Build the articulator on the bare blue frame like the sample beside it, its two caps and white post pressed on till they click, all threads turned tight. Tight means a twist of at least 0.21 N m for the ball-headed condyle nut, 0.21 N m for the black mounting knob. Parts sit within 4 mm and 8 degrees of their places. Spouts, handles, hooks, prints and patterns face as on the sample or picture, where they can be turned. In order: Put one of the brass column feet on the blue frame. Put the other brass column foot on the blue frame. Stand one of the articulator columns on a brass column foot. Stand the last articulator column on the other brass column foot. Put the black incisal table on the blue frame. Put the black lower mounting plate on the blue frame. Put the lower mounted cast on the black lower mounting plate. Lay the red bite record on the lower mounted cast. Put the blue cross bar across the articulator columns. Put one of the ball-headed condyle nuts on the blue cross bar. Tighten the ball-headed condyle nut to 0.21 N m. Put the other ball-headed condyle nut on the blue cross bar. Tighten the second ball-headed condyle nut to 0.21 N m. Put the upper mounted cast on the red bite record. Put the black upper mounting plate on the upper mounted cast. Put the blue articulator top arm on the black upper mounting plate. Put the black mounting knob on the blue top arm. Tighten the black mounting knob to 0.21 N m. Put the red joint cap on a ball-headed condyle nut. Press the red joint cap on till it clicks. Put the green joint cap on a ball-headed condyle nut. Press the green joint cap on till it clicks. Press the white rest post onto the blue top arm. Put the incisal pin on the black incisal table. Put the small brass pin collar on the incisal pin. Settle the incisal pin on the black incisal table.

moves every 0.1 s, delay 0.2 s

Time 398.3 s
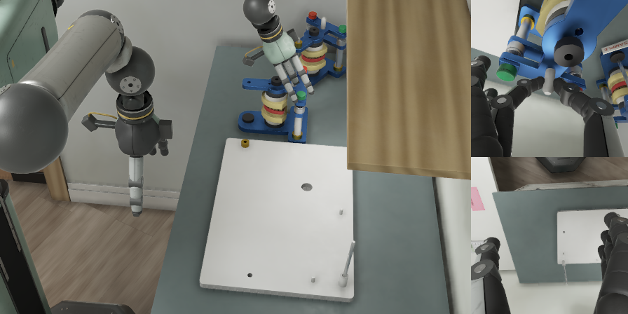C544 R460711455500600500510500600126t500425645i523574647m500574647r477574647e441620386 L539760594541591504478506597006t500512643i523422645m500488646r477422645e447676626

hold
hold
L498509500
L498505500e502497499
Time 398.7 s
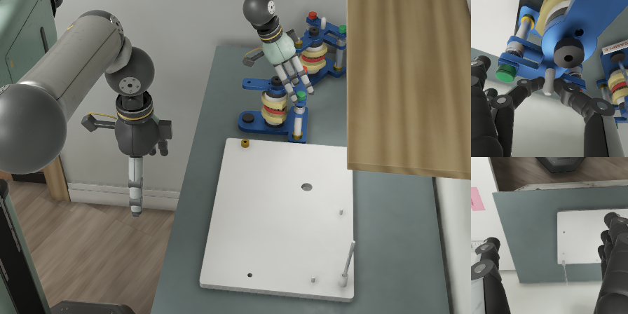C544 R460711455500600500510500600126t500425645i523574647m500574647r477574647e441620386 L539761594542591504478506597006t500512643i523422645m500488646r477422645e447677626

L498501499
L498499499
L498499499500500500500
hold
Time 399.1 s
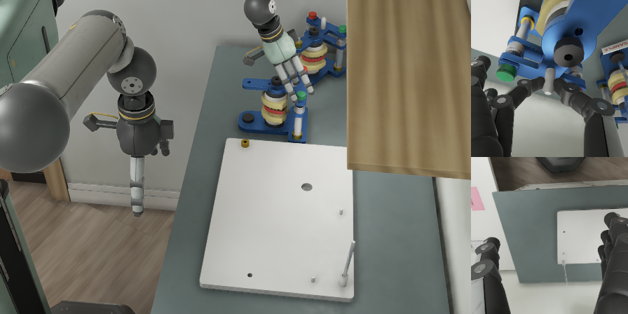C544 R461711456500600500510500600126t500425645i523574647m500574647r477574647e441620386 L539760594540591504478506597007t500513643i523422645m500488646r477422645e447675626

hold
hold
L498499499t500480490m500531482
Lt500493497m500512495
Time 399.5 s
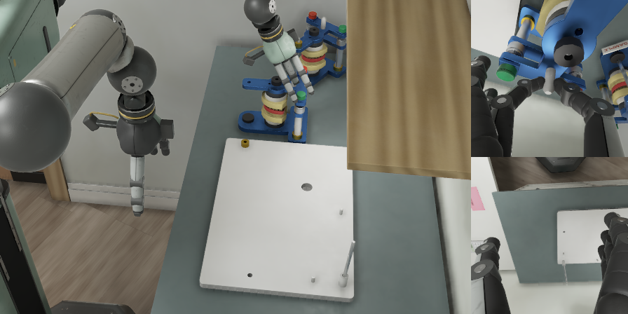C544 R461711456500600500510500600126t500425645i523574647m500574647r477574647e441620386 L539760594541591503478506597007t500513643i523422645m500488646r477422645e447675626

Lt500501500m500501500
Lm500500499
Lm500500499
Lt500501500m500500499
L499499499t500503500m500498500
Lt500508500i500492496m500493500r500492496
Lt500509501i500484491m500492501r500486492
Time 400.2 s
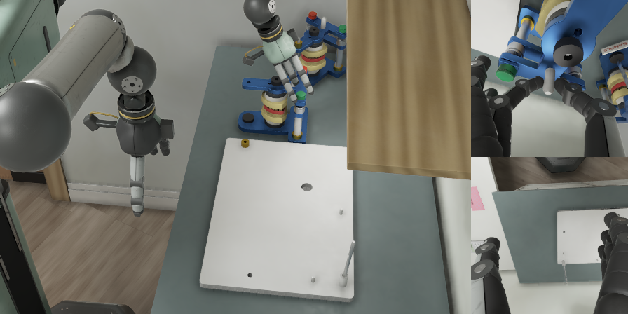C544 R461711456500600500510500600126t500425645i523574647m500574647r477574647e441620386 L539760594540591503478506597013t500516644i523422645m500485646r477422645e447675626

Lt500506501i500483490m500494501r500486492
L499497499i500485490r500487491
L499491499i500490492m500499500r500488491
L498484498i500493494r500491493
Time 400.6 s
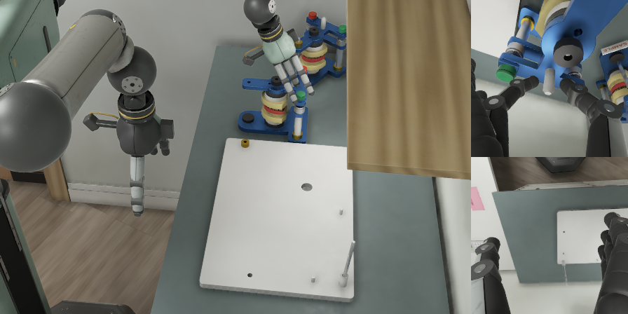C544 R461711456500600500510500600126t500425645i523574647m500574647r477574647e441620386 L539760594540591503478506597027t500523645i523405635m500478647r477407637e447675626

L495476491500501500500r500494495
L492472482500502500500
L487474468501504499500
L483482456501505499500i500499499m500501500
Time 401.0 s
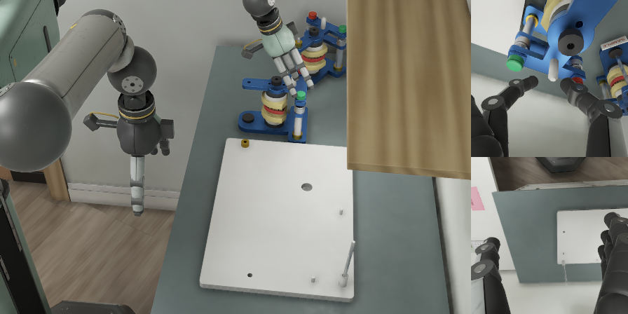C544 R461711456500600500510500600126t500425645i523574647m500574647r477574647e441620386 L537751590541591503480506598028t500523645i523399630m500478647r477398630e446672627

L482489449501505500500
L483495447501506500500e520499486
L484499447501506499500e522500483
L487501448501507499500e524501481
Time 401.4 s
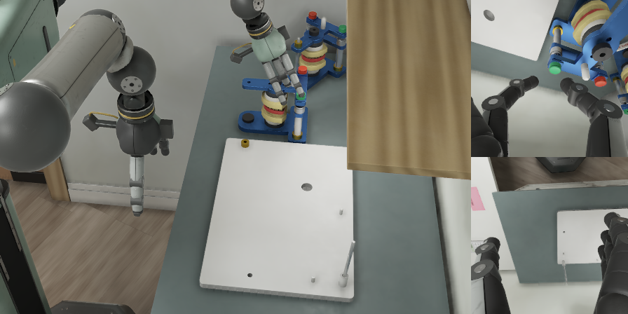C544 R461711456500600500510500600126t500425645i523574647m500574647r477574647e441620386 L530746569542591501488505599027t500523645i523398629m500479647r477398629e451672623

L489502446501508499500
L493502446500507499500e529499472
L496503445500507499500e531493468
L501502445501508498500
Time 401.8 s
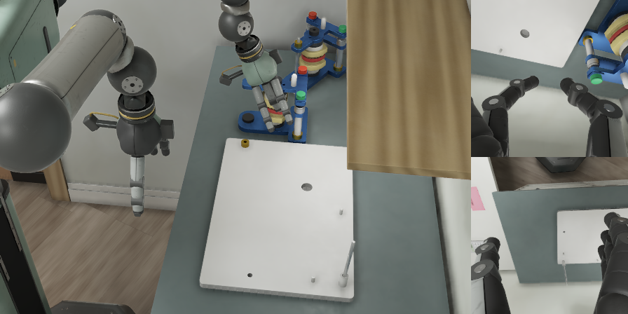C544 R461711456500600500510500600126t500425645i523574647m500574647r477574647e441620386 L525747546543590497499504600027t500523645i523398629m500479647r477398629e462672613

L505502446501508498500
L508503446500507499500
L512503448500507499500
L515502449500507499500e521500458
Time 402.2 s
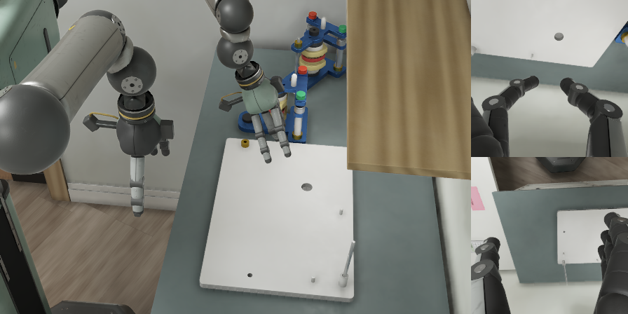C544 R461711455500600500510500600126t500425645i523574647m500574647r477574647e440620386 L527749522545589493510503599027t500523645i523398629m500479647r477398629e475672596

L518502449500507499500
L520501450500507498500
L522502452500506498500
L524501453500506499500
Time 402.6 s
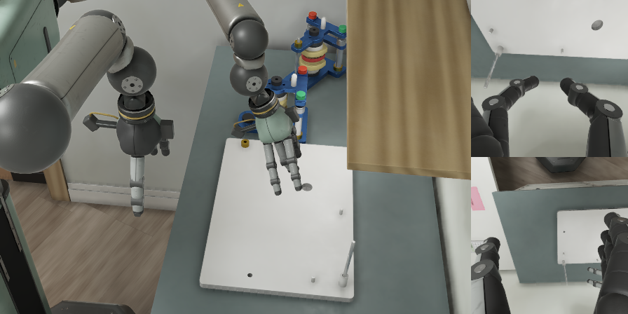C544 R461711455500600500510500600126t500425645i523574647m500574647r477574647e441620386 L535750500545589489520502598027t500523645i523398629m500479647r477398629e482672577

L525501454500505499500
L525501455500505498500
L526502455500505498500
L526502456500504499500
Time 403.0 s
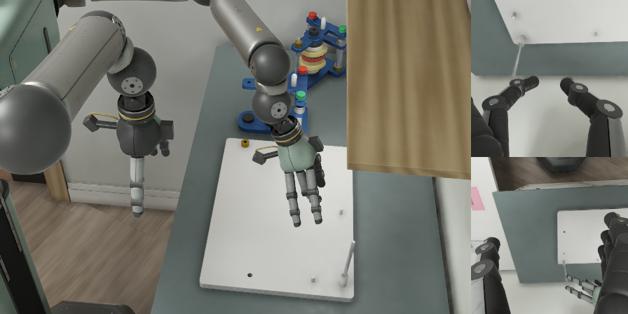C544 R461711455500600500510500600126t500425645i523574647m500574647r477574647e441620386 L546751479545588486528501596027t500523645i523398629m500479647r477398629e486673556

L523503462499503499500
L519505469499503498500
L513508481
L507509491500501499500
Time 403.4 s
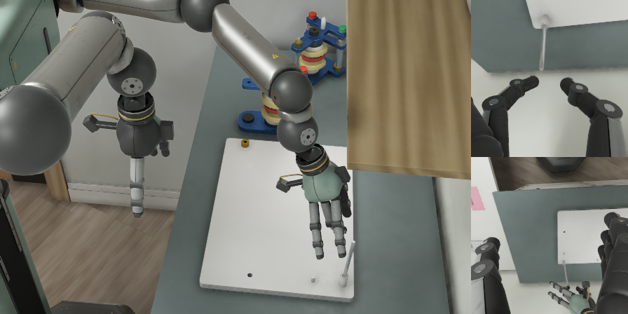C544 R461711455500600500510500600126t500425645i523574647m500574647r477574647e441620386 L557753461545588483533501594027t500523645i523398629m500479647r477398629e483675534

L503506498
hold
hold
hold
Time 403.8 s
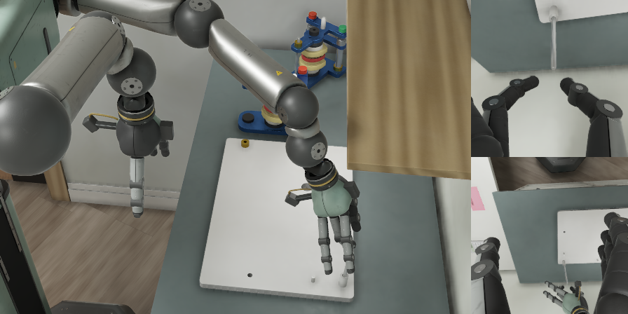C544 R461711455500600500510500600126t500425645i523574647m500574647r477574647e441620386 L559756458545588483534501594027t500523645i523398629m500479647r477398629e482677529

hold
hold
hold
L498499504
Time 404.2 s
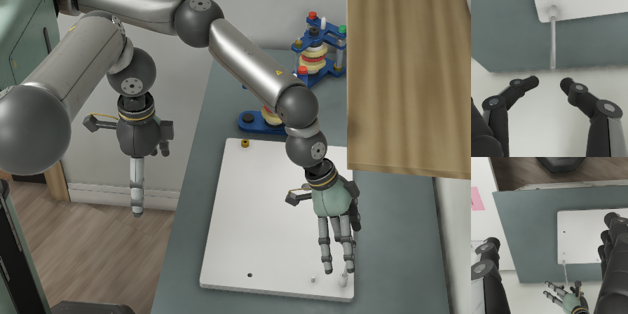C544 R461711455500600500510500600126t500425645i523574647m500574647r477574647e441620386 L559756458545587483534501594027t500523645i523398629m500479647r477398629e482677529

hold
hold
hold
hold
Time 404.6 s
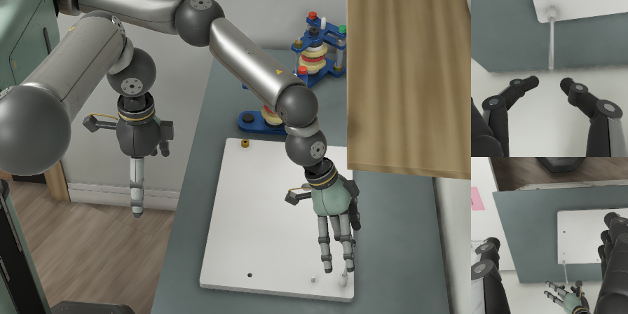C544 R461711455500600500510500600126t500425645i523574647m500574647r477574647e441620386 L559756459545587483534501594027t500523645i523398629m500479647r477398629e482677530

L500504500
L501509501
L500514501
L500515502
L499513501
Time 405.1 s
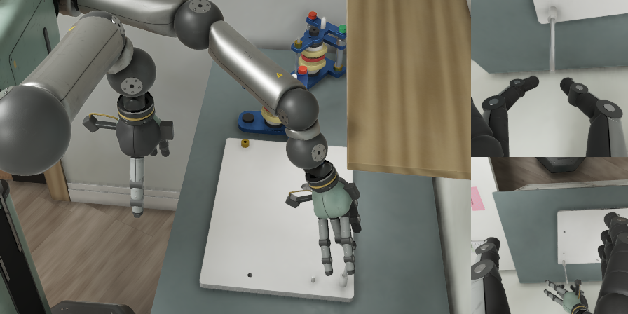C544 R461711455500600500510500600126t500425645i523574647m500574647r477574647e441620386 L560759459545587483534501594027t500523645i523398629m500479647r477398629e481679528

L499508501
L498504501
hold
hold
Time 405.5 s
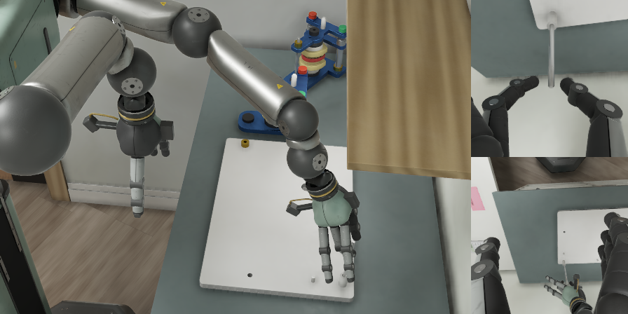C544 R461711455500600500510500600126t500425645i523574647m500574647r477574647e441620386 L560765458545587483534501594027t500523645i523398629m500479647r477398629e480682526

hold
L497499503t500497500m500504500
L497499504t500496500m500505500
Lt500496500m500505500
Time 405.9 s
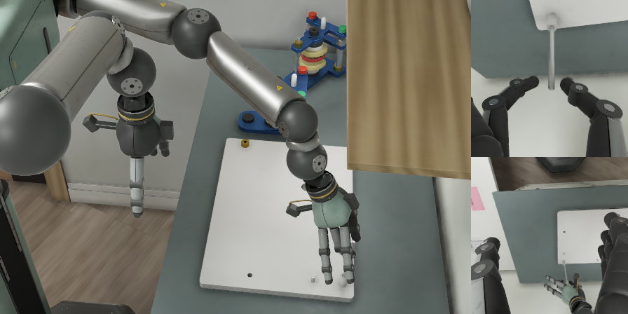C544 R461711455500600500510500600126t500425645i523574647m500574647r477574647e441620386 L560765459545587483534501594026t500523645i523398629m500479647r477398629e480682527

L498498502500501500500t500496500m500505500
Lt500496500m500505500
L498499502500499500500t500496500m500505500
Lt500496500m500505500
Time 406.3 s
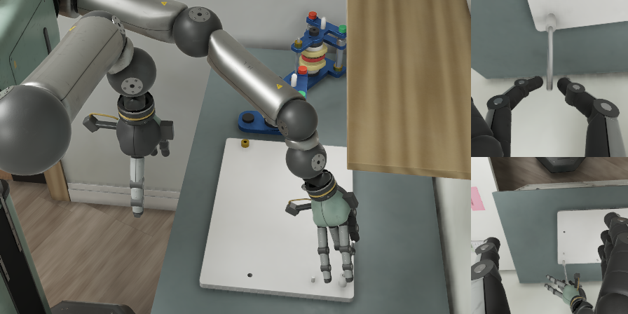C544 R461711455500600500510500600126t500425645i523574647m500574647r477574647e441620386 L560765459545587483535501594015t500518645i523398629m500486647r477398629e481682528

L498499501500501500500t500496500m500505500
Lt500496500m500505500
L498499502499499499500t500496500m500506500
L498499502499499499500t500499499i500500501m500504498
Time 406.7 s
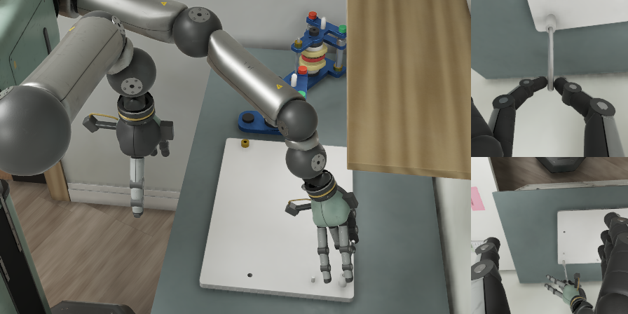C544 R461711455500600500510500600126t500425645i523574647m500574647r477574647e441620386 L560765459545588483535501594006t500514645i523398629m500491647r477398629e481682528

L498499502500501500500t500496498i500502502m500508496r500503503
Lt500494497i500506505m500510494r500506505
L499498501500499500500i500506505m500509496r500506505
L499498501500499500500i500506505m500509496r500506505
